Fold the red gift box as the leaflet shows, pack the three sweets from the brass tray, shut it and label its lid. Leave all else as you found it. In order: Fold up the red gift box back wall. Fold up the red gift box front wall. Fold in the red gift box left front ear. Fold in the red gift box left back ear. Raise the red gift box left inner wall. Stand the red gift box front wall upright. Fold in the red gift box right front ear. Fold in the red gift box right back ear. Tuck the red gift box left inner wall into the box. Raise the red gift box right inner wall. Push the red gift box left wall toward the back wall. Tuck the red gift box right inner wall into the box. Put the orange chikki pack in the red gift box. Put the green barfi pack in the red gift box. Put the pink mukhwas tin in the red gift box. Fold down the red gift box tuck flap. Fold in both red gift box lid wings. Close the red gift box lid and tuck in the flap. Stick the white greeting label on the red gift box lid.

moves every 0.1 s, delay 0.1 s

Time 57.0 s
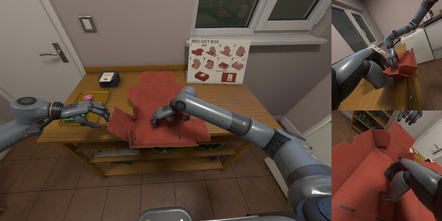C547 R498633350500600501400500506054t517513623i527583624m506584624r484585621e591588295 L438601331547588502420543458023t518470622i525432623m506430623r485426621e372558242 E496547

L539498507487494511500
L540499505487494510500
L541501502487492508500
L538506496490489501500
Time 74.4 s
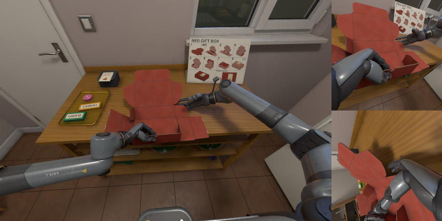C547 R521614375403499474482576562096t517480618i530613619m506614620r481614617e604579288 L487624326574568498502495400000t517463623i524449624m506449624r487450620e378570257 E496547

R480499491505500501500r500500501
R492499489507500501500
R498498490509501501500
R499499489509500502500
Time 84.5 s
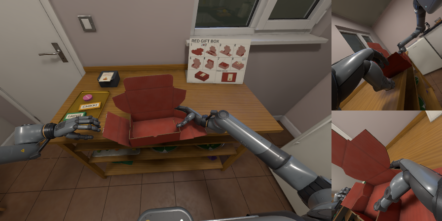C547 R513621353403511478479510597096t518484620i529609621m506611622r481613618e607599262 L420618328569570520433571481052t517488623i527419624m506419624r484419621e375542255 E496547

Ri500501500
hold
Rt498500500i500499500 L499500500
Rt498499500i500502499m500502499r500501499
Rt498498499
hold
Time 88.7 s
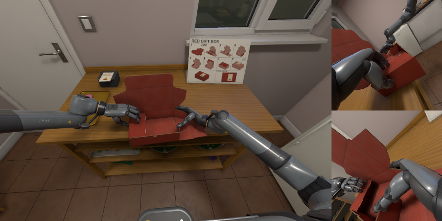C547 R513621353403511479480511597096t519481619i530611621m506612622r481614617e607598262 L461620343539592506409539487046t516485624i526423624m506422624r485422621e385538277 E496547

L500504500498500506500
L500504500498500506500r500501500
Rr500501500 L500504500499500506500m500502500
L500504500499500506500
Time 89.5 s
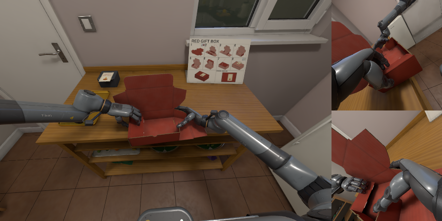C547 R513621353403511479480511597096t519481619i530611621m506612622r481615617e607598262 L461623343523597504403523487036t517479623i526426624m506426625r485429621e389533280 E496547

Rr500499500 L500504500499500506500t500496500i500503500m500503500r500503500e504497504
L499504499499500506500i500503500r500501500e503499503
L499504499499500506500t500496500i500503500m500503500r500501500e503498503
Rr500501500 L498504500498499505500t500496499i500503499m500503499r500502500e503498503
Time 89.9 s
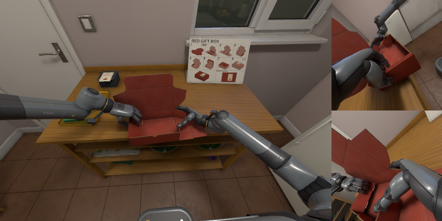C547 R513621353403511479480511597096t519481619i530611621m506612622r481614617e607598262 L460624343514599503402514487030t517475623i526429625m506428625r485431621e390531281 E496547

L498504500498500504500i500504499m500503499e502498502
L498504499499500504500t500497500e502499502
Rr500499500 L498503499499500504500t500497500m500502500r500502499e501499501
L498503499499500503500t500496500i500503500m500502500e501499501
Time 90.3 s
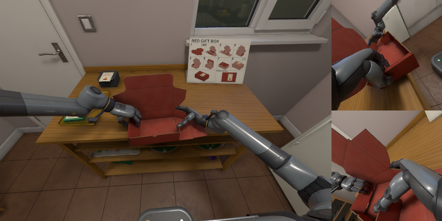C547 R513621353403511479480511597096t519481619i530611621m506612622r481615617e607598262 L459624343508600501401508486026t517473623i526431624m506430624r486432621e391530282 E496547

L498502500499500503500t501495499i500504500m500503500e501499501
Rr500501500 L498502500499500503500t501494499i500505500m500503500r500501500
L497502499499500503500t501493499i500506499m500504500
L497502499500500503500t501492498i500506498m500504499r500501500
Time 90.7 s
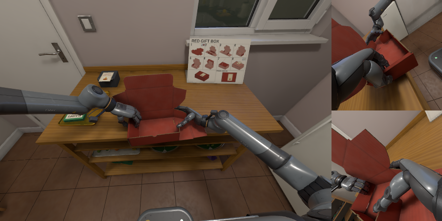C547 R513621353403511478480511597096t519481619i530611621m506612622r481614617e607598262 L459625343503600500401503487021t517470622i525433624m506432624r486433620e392529283 E496547

Rr500499500 L498502499500500503500t501492498i500507498m500505499
L499501500t501492498i499508498m500506498
Lr500501500
Rr500501500 Lt501492498i500507498
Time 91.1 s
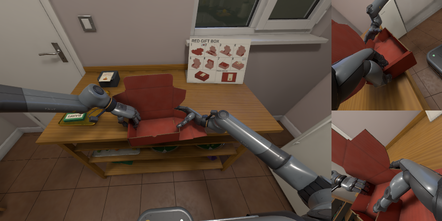C547 R513621353403511478479511597096t519481619i530611621m506612622r481614617e607598262 L458625343500600500401500487014t517466622i525436624m506435624r486434620e393528283 E496547

L500500500500500498500t501490498i500508498m500505499e495507497
L500499500500500494500t501490497r500501500e489513492
Rr500499500 L499499500501500491500t501488497i499508498m500505499
L499499500502500490500t501488496i499509497m500505498r500501500
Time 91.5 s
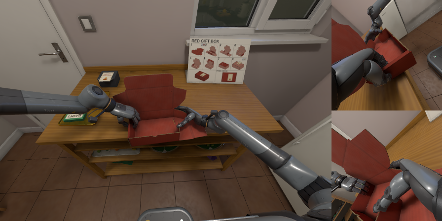C547 R513621353403511479480511597096t519481619i530611621m506612622r481615617e607598262 L458625343506600500401506487008t517464621i525439623m506438624r486435620e389533281 E496547

L499499500502500491500t501487496i499509497m500506498r500502500
Rr500501500 L499499500501500491500t502487496i499510497m500506498
L500499500501500493500t502487495r500502500
Lt502486494i499511496m500507497r500502500
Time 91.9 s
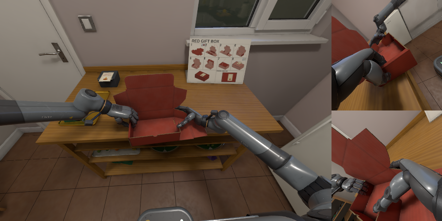C547 R513621353403511479480511597096t519481619i530611621m506612622r481614617e607598262 L457625343519598502403519487004t517461621i525440624m506440624r486437620e386538277 E496547

Rr500499500 L501500500500500499500t502484494i499512496
Lt502483494i499513495m500508497r500502499
Lt503482493i499513495r500503499
Lt503480492i499514494m500508496
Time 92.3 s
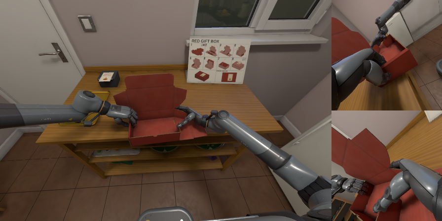C547 R513621353403511479480511597096t519481619i530611621m506612622r481614617e607598262 L458625343520598503403521487004t517461621i525441624m506441624r486439620e386538277 E496547

hold
Lt503479491i499515494m500509496
Lt503478490
Lt504477490i499516494
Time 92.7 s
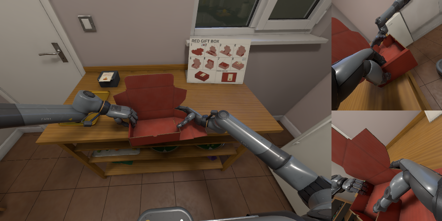C547 R513621353403511479480511597096t519481619i530611621m506612622r481614617e607598262 L458625343520598503403521487003t517461621i525441624m506441624r486439620e386538277 E496547

R498497501501498501500 Lt504476489i499516493m500509496
R496491505502497501500
R496486508503497501500 Lt504474487i499517492m500510495r500503499
R499484509r500501500 L500499500
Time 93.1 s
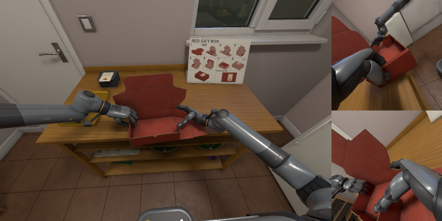C547 R513619355403511477478509597096t517481619i530611621m506612622r481614617e606599264 L458625343520598503403521487003t517461621i525442624m506441624r486440620e386538277 E496547

R512487510501498500500 Lt504473486i499518491
R530491511i500500499m500501499
R543493510t500499499i500502499m500502499r500499500 Lt505472486i498519491m500511495
R549492507501500501500t500498499i500503498e509493492
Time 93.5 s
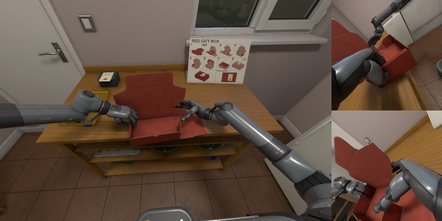C547 R521614359404511475476508597096t517482619i530610621m506613621r481615617e608597264 L458625343520598503403521487003t517460621i525441624m506441624r486440620e386538277 E496547

R551490504503500501500e510492492
R551490502503499500500
R539491500504496499500t500506503i499494503m500494503r500496503 L500500503500501499500
R520493496509492498500t500512505i499490505m500488503r501490504 L500500508500504499500
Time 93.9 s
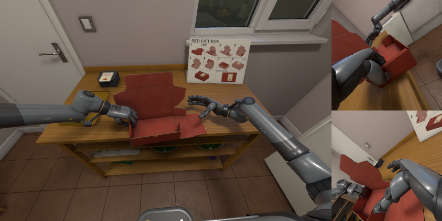C547 R543610361404512474475504597096t517480618i530613619m506614621r481614617e611594262 L458625343520598503403521487003t517460621i525441624m506441624r486440620e386539278 E496547

R505495494512489498500t500513505i499490505m500488503r501489504 L499500512500506500500
R499496493513488497500t500511503i499491503m500490502r501489502 L499500514500507500500
R498495492513487497500t500507501i499492501m500490501r501490500 L500500513500507500500
R497496491513487497500t500504500i499489500m500488500r501489500 L500499512501506500500
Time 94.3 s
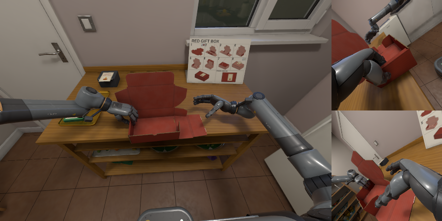C547 R546608357410522462459489591089t517495624i528600625m506600625r483600621e609595266 L457625348521598500402521496003t517460621i525441624m506441624r486440620e390540283 E496547

R497496492513488497500t500503500i499489500m500489500r501489500 L500499509501504500500
R497495492512488497500t500508500i499489500m500488500r501488500
R497495492512488497500t500511500i499489500m500488500r501488500
R497496491513488497500t500510500i499489500m500488500r501488500
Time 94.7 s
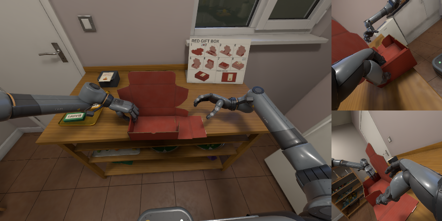C547 R545607353420534451442475578067t517502624i527586625m506585625r484586621e606594271 L457625351521598500402521501003t517460621i525441624m506441624r486440620e392541285 E496547

R497496491513488497500t500510500i499489500m500488500r501488500
R497495491513488497500t500510500i499488500m500487500r501488500 L500499500
R497495491513488497500t500510500i499487500m500487500r501488500
R497495491512488497500t500510500i499488500m500494500r500495500e499493510
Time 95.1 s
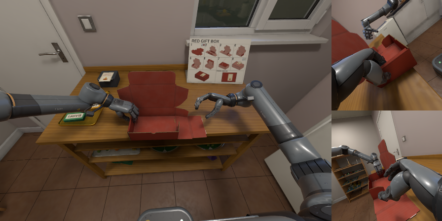C547 R544605349431548446428464559039t517514624i526572625m506569625r485570621e605593275 L457625351521598500402521501003t517460621i525441624m506441624r486440620e392541285 E496547

R497495491512488497500t500511500i499493500m500495500r500494500 Lt504473487r500503499
R498495491513488497500t500512500 L500500500
R497496491513488497500t500504499i500497499m500497499
R497496491513488497500t501514496i499491497m500495498
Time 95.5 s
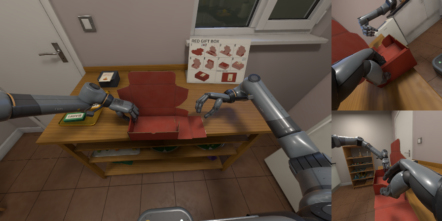C547 R543604345444562445417458537019t517527624i525562625m506562625r486563621e605591278 L457625351521598500402521501003t517460621i525441624m506441624r486440620e392541285 E496547

R497496490513488497500t500504500i500500499m500500499
R497495490513488497500t500508498i500498499m500499499
R494495489514491497500t501512496i500495498m500497499
R490494488515495497500t500497501i500503501m500502501
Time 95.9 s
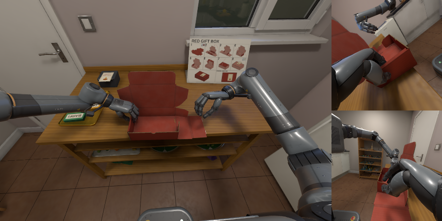C547 R542603341457575450411457513007t517536622i525558623m506560623r486563621e605589279 L457625351521598500402521501003t517460621i525441624m506441624r486440620e392541285 E496547

R487494488516500496500
R485493488516504497500
R484493488516506497500
R483494488516507498500e513499478
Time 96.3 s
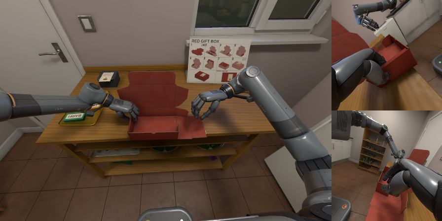C547 R536600337461587471408460504014t517532623i525562624m506562624r486563621e609590272 L457625351521598500402521501003t517460621i525441624m506441624r486440620e392541285 E496547

R476496490515507498500
R465498492513506497500
R456500496510503497500
R451503500506501497500
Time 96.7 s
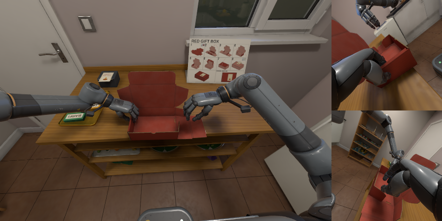C547 R524599334464593494407464505014t517531624i525562624m506562624r486563621e610590269 L457625351520598500402520501003t517460621i525441624m506441624r486440620e392541286 E496547

R449505503503500497500
R448506504501499498500
R454506504501499498500 Lt504474488m500512494
R465504503501499498500
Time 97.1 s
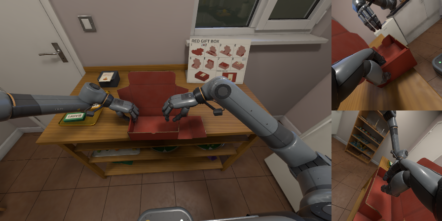C547 R502602335468595498405468502014t517531624i525562624m506562624r486563621e601592281 L457625351520598500402520501003t517460621i525441624m506441624r486440620e392541285 E496547

R479502501
R492501501
R499501500
hold
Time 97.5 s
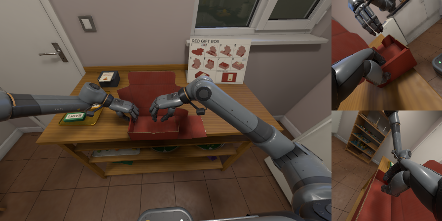C547 R494602336469595498405469502014t517531624i525562624m506562624r486563621e597592285 L458625351520598500402520501003t517461622i525441624m506441624r486440620e392541285 E496547

hold
hold
R489502499500500499500
R476505498
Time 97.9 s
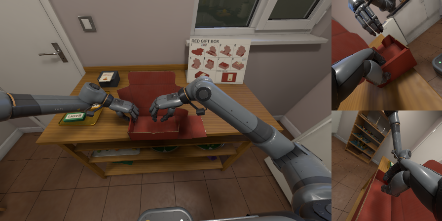C547 R492603336469595498405469502014t517531624i525562624m506562624r486563621e596593286 L457625351520598500402520501003t517461622i525441624m506441624r486440620e392541286 E496547

R463508498501499498500
R454510498501498498500
R451511497500498498500
R454511497500498498500
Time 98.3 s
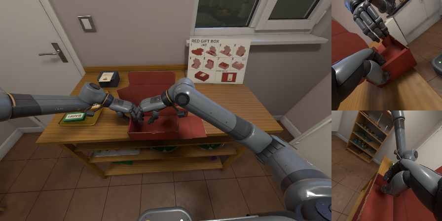C547 R474607335472596497404472499014t517531624i525562624m506562624r486563621e583594294 L458625351520598500402520501003t517461622i525441624m506441624r486440620e392541285 E496547

R466510497
R479510498501500499500
R490511499
R497512499
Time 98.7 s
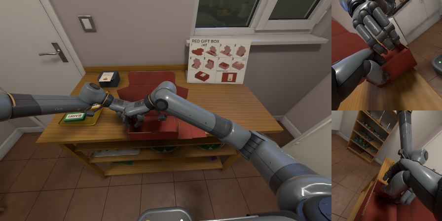C547 R463612334475597498403475498014t517531624i525562624m506562624r486563621e575595297 L458625351520598500402520501003t517461622i525441624m506441624r486440620e392541285 E496547

R500513500
R501512500
R500507500
hold
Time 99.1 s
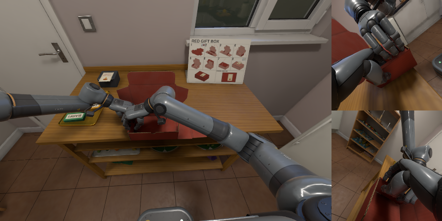C547 R463616334474596498404474498014t517531624i525562624m506561624r486563621e575596296 L457625351520598500402520501003t517461622i525441624m506441624r486440620e392541286 E496547

hold
R501505500
Rm500502502
hold
R500506500499499499500i500500501
Rm500502502
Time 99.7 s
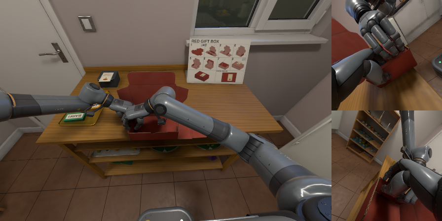C547 R463616334473596498404473498014t517531624i525562624m506561624r486563621e575596296 L457625351520598500402520501003t517461622i525441624m506441624r486440620e392541286 E496547

hold
Rm500503502 Lt504477490i499516493m500510495r500503499
Lt503484494i499512495m500508496r500502499
Lt502490497i500508497m500506497r499501500
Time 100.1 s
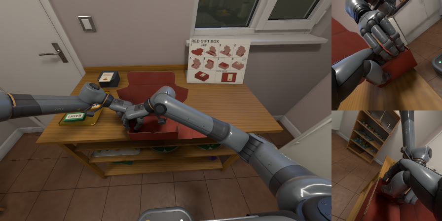C547 R463616334473596498404473497014t517531624i525562625m506561624r486563621e574596296 L457625351520598500402520501003t517461622i525441624m506441624r486440620e392541286 E496547

Rm500503503 Lt502493498i500506498m500505497r499500500
Ri500500499 Lt501495499i500505499m500504498
Rm500504502 Lt501496499i500504499
Rm500504502 Lt501497499i500503499m500503499r500499500
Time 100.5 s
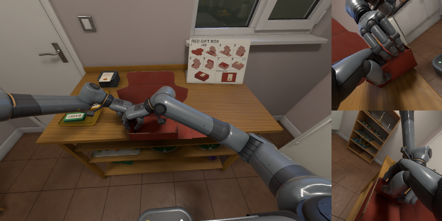C547 R463616335473596498404473497014t517531624i525562624m506561625r486563621e574596296 L457625351520598500402520501005t517463623i525441624m506441624r486440620e392541286 E496547

Lt501498499m500502499
Rm500504502 Li500502499
Li500503499m500503499r500499501
R501508499m500505502
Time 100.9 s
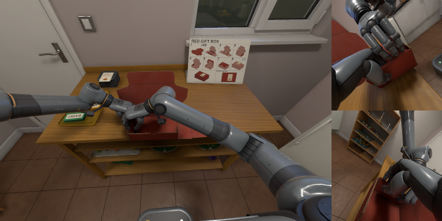C547 R463616335473596498404473497014t517531624i525562624m506561624r486563621e574596296 L457625351521598500402521501006t517464622i525441624m506441624r486439620e392541286 E496547

R501511499
R502514500m500505503 Lm500502499r500501500
R502517500i500499501
R502519500
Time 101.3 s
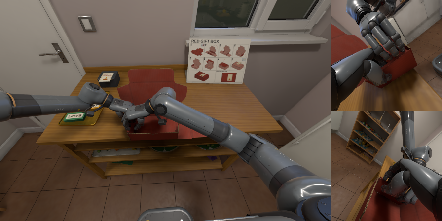C547 R463617335472596498404472497015t517531624i525563625m506562624r486563621e575597296 L457625352521598500402521501006t517464622i525441624m506441624r486439621e391542286 E496547

R502521500i500498501
R501522501i500497500 Li500502500
R501522501
Ri500496499m500503502 Lt501496500
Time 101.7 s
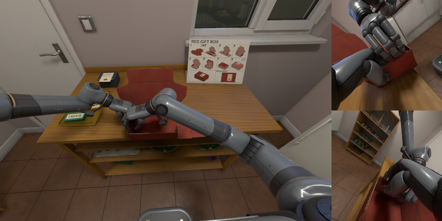C547 R463617335470595498405470497016t517531624i525564626m506563625r486563621e575598296 L457625352520598501402520501006t517465622i525441624m506442624r486439621e391542287 E496547

Ri500495499
hold
R501521501i499494498m500502501 Lt500499500i500501500m500501500
Lt500501499i500500499m500500499
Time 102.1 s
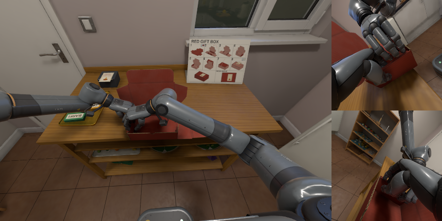C547 R463617335470595498405470497016t517531624i525564625m506563625r486563621e575598295 L457625352520598501402520501007t516464623i525441625m506441625r486439621e391541286 E496547

Ri499494498 Li500499500m500499500r500499500
Ri499494499 Lt500502500i500498500m500498500r500498500
Lt500503500i500497500m500497500r500497500
Ri499493499 Lt500504500i500496500m500496500r500495500
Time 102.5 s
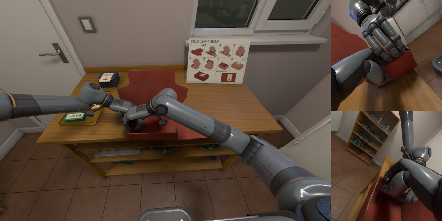C547 R463617335470595498405470497015t517531624i525563624m506562624r486563621e575598295 L457625351521598500402521501011t516467623i525439625m506439624r486437621e391542287 E496547

Lt501505500i500495500m500495500
Rm500504502 Lt501504501r500498500
hold
Ri499493499
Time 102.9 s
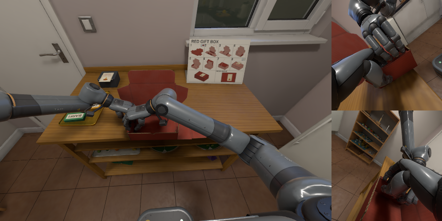C547 R463617335470595498405470497015t517531624i525563625m506561624r486563621e575598296 L457625352521598500402521501021t517472624i525434625m506434624r486434621e391542287 E496547

Ri499492499
hold
hold
Rm500505502
hold
Ri499492498 Lt500501500
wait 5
Ri499491498 L498503504
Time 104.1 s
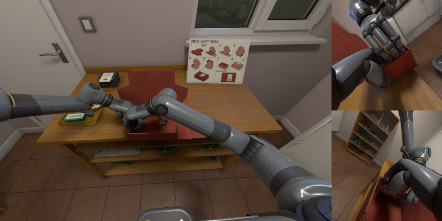C547 R463617335470595498405470497015t517531624i525563625m506561625r486563621e575598296 L457625352521598501402521501022t517473624i525434625m506434624r486434621e391541287 E496547

Rm500506502 L498504505
Ri499491497
hold
hold
R501519501 Lt500499500
